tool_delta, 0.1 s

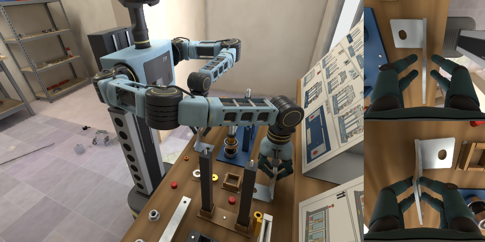R 236 492 419, 0 100 0, -91 0 41, 0, tips 19 -19 129, 19 -4 124, -19 -1 125, -19 -17 129. L 37 492 666, 0 100 0, -89 0 45, 25, tips 18 21 131, 19 -21 131, -19 -21 131, -19 21 131. Base. Camera 543, -5 55 83, 100 10 0

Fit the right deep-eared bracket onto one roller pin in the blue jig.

R500500500500500500500t500504499i500495498m500494497r500507498 L500500500500500500501t500500500i500499500m500500500r500500500
